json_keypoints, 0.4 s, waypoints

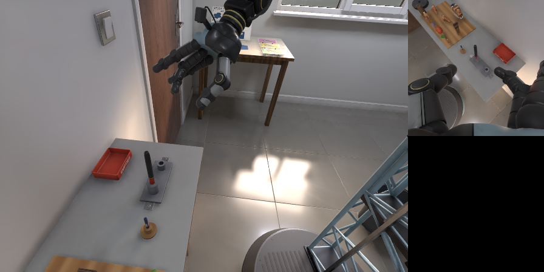R 545 -231 1119, 54 47 -70, 60 -80 -8, 80, tips 0 -53 176, 30 125 157, 0 50 178, -30 125 157. Camera 551 212 1353, -8 -76 -64, -100 7 4
{"arm": {"points": [479.9, -287.9, 1202.4, 515.0, -191.5, 1122.6, 574.5, -271.3, 1114.8], "thumb": [0.0, -53.0, 175.9], "index": [30.3, 124.7, 156.7], "middle": [0.0, 50.2, 177.9], "ring": [-30.3, 124.7, 156.7]}}

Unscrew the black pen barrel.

{"arm": {"points": [527.9, -232.2, 1217.7, 548.5, -143.5, 1124.9, 617.6, -215.7, 1125.0], "thumb": [0.0, -52.1, 175.9], "index": [30.3, 125.5, 156.9], "middle": [0.0, 50.1, 177.8], "ring": [-30.3, 125.5, 156.9]}}
